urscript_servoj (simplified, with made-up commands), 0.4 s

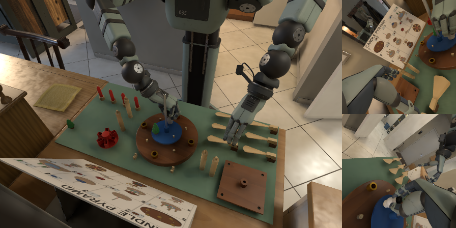R joints 101 13 58 77 18 -29 -106, 530 57 98, 11 12 -99, -12 99 10, 8, tips 12 28 104, 19 47 105, 5 50 105, -8 36 47. L joints 140 36 12 102 10 -7 -48, 560 280 162, 0 1 -100, -94 34 0, 81, tips 13 10 103, 18 -89 104, 3 -89 105, -11 -90 102. Torso joints 727. Base. Camera 968 244 646, -61 -25 -75, -36 93 -2
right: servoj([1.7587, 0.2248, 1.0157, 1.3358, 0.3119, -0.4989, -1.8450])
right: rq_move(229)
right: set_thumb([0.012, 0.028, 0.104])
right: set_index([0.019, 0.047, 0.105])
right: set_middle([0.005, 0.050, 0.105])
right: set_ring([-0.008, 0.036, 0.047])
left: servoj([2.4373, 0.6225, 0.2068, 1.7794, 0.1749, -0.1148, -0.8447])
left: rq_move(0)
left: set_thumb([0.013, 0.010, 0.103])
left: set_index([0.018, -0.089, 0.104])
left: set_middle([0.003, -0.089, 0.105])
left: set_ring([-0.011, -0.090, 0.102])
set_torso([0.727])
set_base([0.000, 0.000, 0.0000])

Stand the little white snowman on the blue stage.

right: servoj([1.7615, 0.2306, 1.0137, 1.3439, 0.3100, -0.4969, -1.8447])
right: rq_move(255)
right: set_thumb([0.013, 0.034, 0.102])
right: set_index([0.019, 0.044, 0.104])
right: set_middle([0.005, 0.047, 0.104])
set_base([0.000, 0.000, 0.0001])
